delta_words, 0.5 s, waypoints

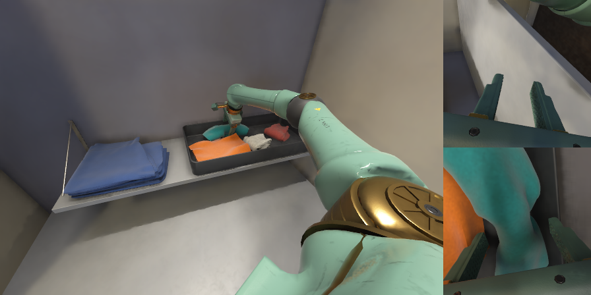R 32 383 721, -16 90 41, -30 -44 85, 80. L -325 619 -93, 63 51 58, -51 84 -18, 36. Base. Head -43 35. Camera 703, 0 58 81, 100 0 0

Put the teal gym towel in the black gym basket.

R right 10 up 60 near 30 tipaway 1 L right 0 B500500500 E501500
